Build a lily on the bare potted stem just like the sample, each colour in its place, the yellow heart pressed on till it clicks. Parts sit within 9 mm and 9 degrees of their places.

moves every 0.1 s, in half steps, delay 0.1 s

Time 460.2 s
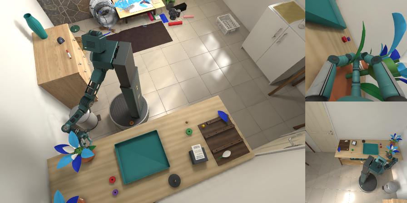C566 R369837289557511419436445447001t500490652i507504652m493504652e359816383

R500510500i497492496m504492496
R500506500i496492496m504492496
Ri497492496m504492496
Ri497492497m504492497
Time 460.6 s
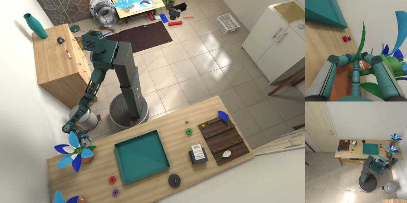C566 R369839289557511419436445447001t500490652i507504652m493504652e359816383

Ri497492497m504492497
Rt500509495i496494497m504494497
Rt500504498i498497499m502497498
Rt500499500i500500499m500500499
Ri501501500m499501500
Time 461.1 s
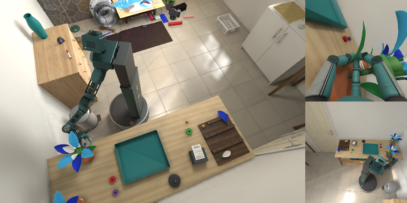C566 R369838289557511419436445447003t500489652i507504652m492504652e359816383

Rt500499500i502501500m498501500
Rt500498499i502501500m498501500
Rt500497499i504502500m496502500
Rt500489499i510505500m489506500
Rt500491501i509505501m490506501
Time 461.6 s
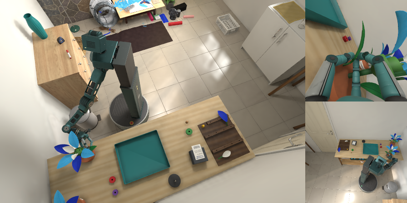C566 R369839289557511419436445447009t500485651i510506652m490506652e359816383

Rt500494501i507504501
Ri504502501m497502501
R489498515
R474496536
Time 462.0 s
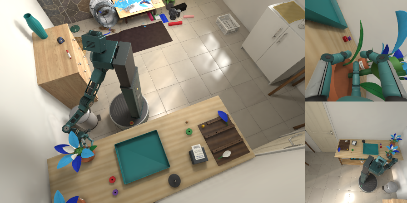C566 R369838289557511419436445447027t500477652i518511652m481511652e358817384

R451496550504508499500
R431498553512518497500
R417500555517530494500
R409502555523542492500
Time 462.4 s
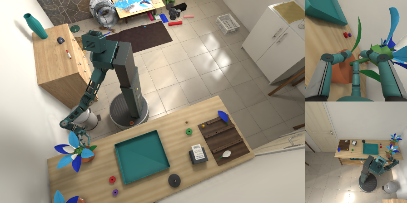C566 R357838300550516415430449450028t500477652i519511653m481511653e356826394

R411504562526548489500
R417500569525550485500
R423498578525550483500
R431498586522550482500
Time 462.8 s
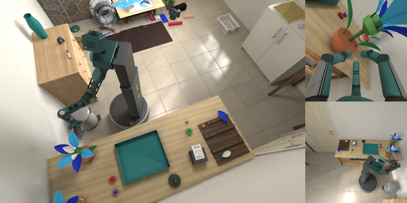C566 R337839313519530407412463470028t500477652i519511653m481511653e356836407

R437498593522550480500
R440498596523552477500
R441498598523554476500
R439500600523556476500
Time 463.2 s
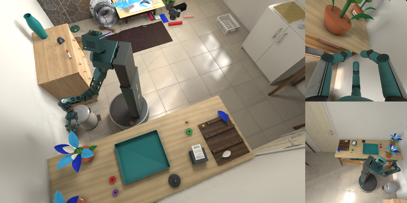C566 R323839334490545411402480501028t500477652i519511653m481511653e358843419

R435504600522556474500
R430506597522558474500
R423506592522560474500
R418506589520558474500
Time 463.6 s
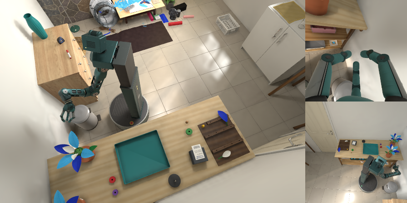C566 R308840356466563430409495541028t500477652i519511653m481511653e356845427

R413506587518556475500
R412504585519556477500
R417502586517556479500
R425500584515554479500
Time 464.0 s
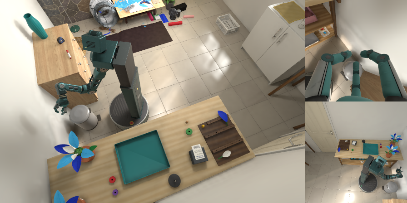C566 R289842375455578457433502574028t500477652i519511653m481511653e348840430

R436496579511550480500
R445494574508544483500
R455494567507540486500
R464494559507536488500
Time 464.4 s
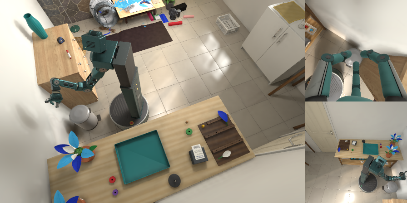C566 R275841393456587479464503593028t500477652i519511653m481511653e341836433

R473492546506528490500
R479494539502522493500
R488496524501514498500
R494498510502506499500
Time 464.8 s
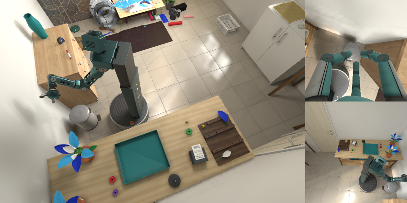C566 R270840403459591490483503599028t500477652i519511653m481511653e338833435

hold
R502500499500500500500
hold
R500500500 B498500502
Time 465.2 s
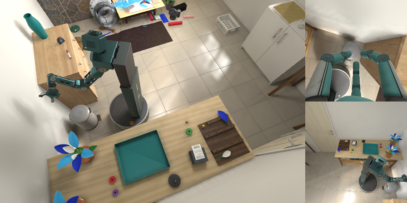C566 R269840403459591492484502599028t500477652i519511653m481511653e338833435

B493500506
B487500512
B481500518
B475499523
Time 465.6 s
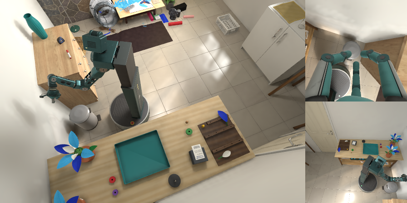C566 R274840399459591490482502598028t500477652i519511653m481511653e343833432

B469499529
B463499533
R504498499 B458499537
B453498542
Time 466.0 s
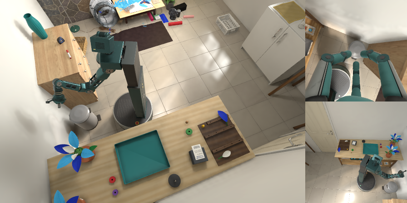C566 R292840385460591487474502596028t500477652i519511653m481511653e360833423

B448498547
R502498498 B444497550
B440497554
B437497557
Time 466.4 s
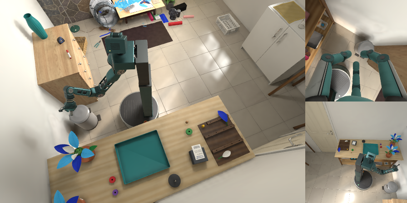C566 R325840365462591481460502591028t500477652i519511653m481511653e387833412

B433496558
B431496562
B429496563
B427496564
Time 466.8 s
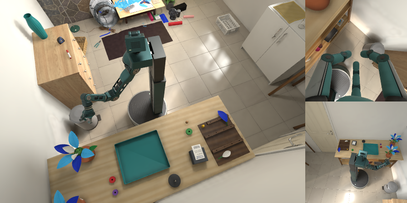C566 R369840347466591475444502583028t500477652i519511653m481511653e423833405

R500500502 B426495566
B426495567
B426495565
B427495563
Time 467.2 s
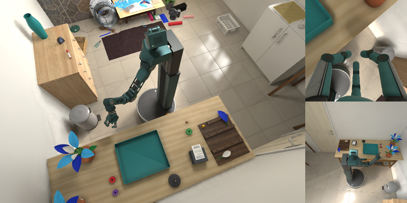C566 R421840338472591469429502570028t500477652i519511653m481511653e462833405

B428495564
B429495562
B431496560
B434496557
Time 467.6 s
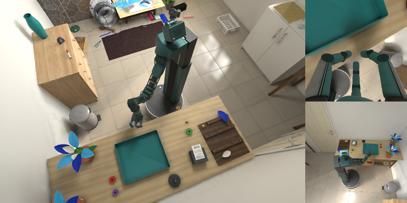C566 R473840339478591464416502555028t500477652i519511653m481511653e499833412

B437496555
B440496552
B445497548
B449497544
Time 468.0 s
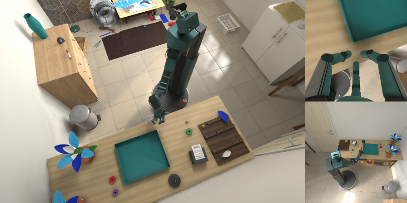C566 R516840347485591461408502540028t500477652i519511653m481511653e529833424

B454497540
B459498535
R497500500 B464498529
B469499524
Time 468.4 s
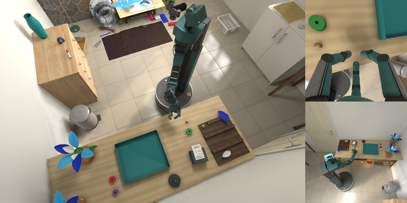C566 R546840358490591459404502528028t500477652i519511653m481511653e549833435

B475499519
R496502498 B482499513
B488499509
B494499504
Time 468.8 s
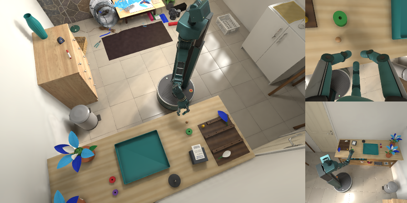C566 R560840366492591458403502523028t500477652i519511653m481511653e557833441

B501499506
B511499514
B521500529
R499502496 B530501546
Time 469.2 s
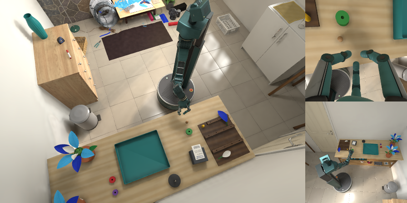C566 R561839364493590458402502522028t500477652i519511653m481511653e557833437

R501504494 B539502558
R503502498 B547503566
B553504573
R501502497 B557505579
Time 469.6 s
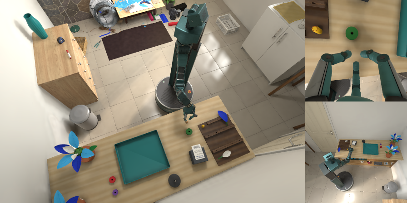C566 R577840347499591458400502506028t500477652i519511653m481511653e562833418

B561505581
B563506582
R502500499 B563506582
B561506578
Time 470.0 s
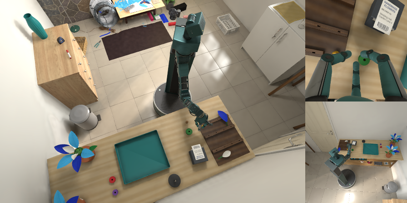C566 R605840327509591459402502483028t500477652i519511653m481511653e575833392

B557506572
B552505564
B545504553
B538503542
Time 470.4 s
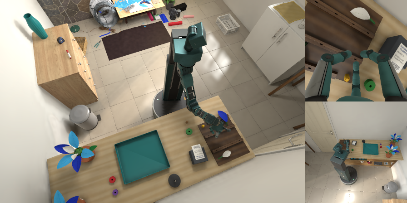C566 R635840316518591462407502462028t500477652i519511653m481511653e590833374

R498498502 B529503533
B519502521
R498498502 B508502508
R496496504
